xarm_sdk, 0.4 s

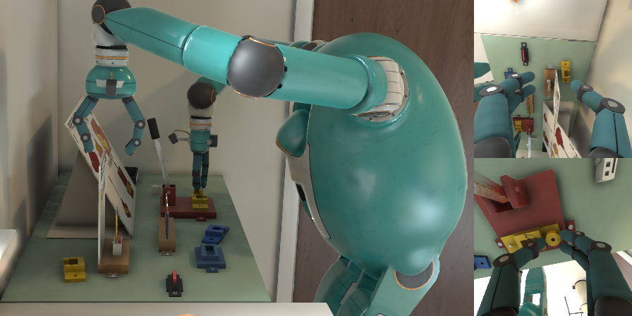R 337 -291 62, 0 0 -100, -20 -98 0, 21, tips 0 -20 145, 12 19 147, -12 19 146. L 544 252 278, 1 -1 -100, 100 1 1, 56, tips 0 37 145, 12 -36 146, -12 -36 146. Base. Camera 482 1584 566, -13 -97 -22, -99 12 5
right.set_servo_cartesian([336.9, -291.3, 62.5, 180.0, 0.2, -11.6])
right.set_gripper_position(143)
right.move_thumb(0.0, -19.7, 145.2)
right.move_index(11.5, 18.5, 146.8)
right.move_middle(-11.5, 18.6, 146.4)
left.set_servo_cartesian([544.4, 252.1, 277.8, 179.5, 0.4, 90.4])
left.set_gripper_position(376)
left.move_thumb(0.0, 36.9, 145.5)
left.move_index(11.5, -35.9, 146.3)
left.move_middle(-11.5, -35.9, 146.3)
base.move(0.0, 0.0, 0.0)

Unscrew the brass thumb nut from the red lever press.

right.set_servo_cartesian([336.8, -291.3, 56.2, 180.0, 0.3, -4.9])
right.set_gripper_position(97)
right.move_thumb(0.0, -17.9, 146.0)
right.move_index(11.5, 15.2, 146.7)
right.move_middle(-11.5, 15.7, 146.2)
left.set_gripper_position(382)
left.move_thumb(0.0, 37.4, 145.7)
left.move_index(11.5, -35.9, 146.2)
left.move_middle(-11.5, -35.9, 146.2)
